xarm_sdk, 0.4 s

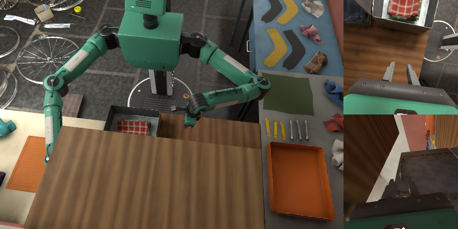R 705 -132 295, -40 88 26, -19 20 -96, 36. L 499 240 183, 1 -22 -98, -100 0 0, 34. Base. Camera 1033 254 1277, -46 -7 -88, -14 99 -1
right.set_servo_cartesian([705.4, -131.5, 295.4, -75.0, 5.0, 25.5])
right.set_gripper_position(278)
left.set_servo_cartesian([498.5, 240.0, 183.2, -179.7, -12.4, -89.8])
left.set_gripper_position(260)
base.move(0.0, 0.0, 0.0)

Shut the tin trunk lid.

right.set_servo_cartesian([705.9, -120.3, 295.5, -75.0, 5.0, 25.4])
left.set_servo_cartesian([498.3, 239.7, 183.3, -179.6, -12.4, -89.8])
base.move(-0.1, 0.0, 0.0)
